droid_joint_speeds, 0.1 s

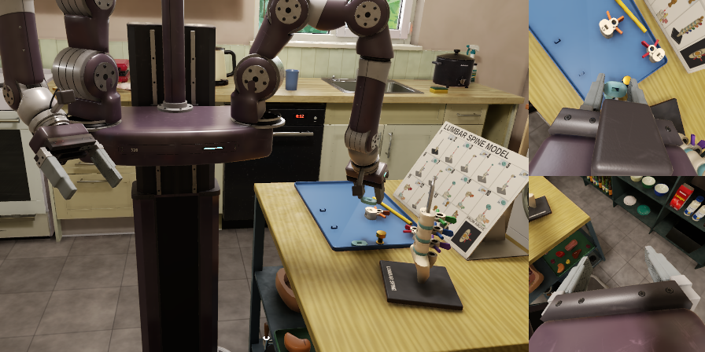R joints 41 -6 48 139 97 52 -11, 298 -164 303, 58 53 -62, 74 -65 13, 94. L joints 68 23 55 105 62 -34 5, 73 506 144, -37 40 -84, 73 68 0, 43. Torso joints 836. Base. Camera 1101 -48 627, -90 23 -36, 22 97 4

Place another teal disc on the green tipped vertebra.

[0.01, 0.00, 0.00, 0.00, 0.00, 0.00, 0.00, 0.00, 0.03, -0.50, 0.00, 0.36, -0.58, 0.07, -0.22, 0.65, 0.000, 0.000, 0.000, 0.00]
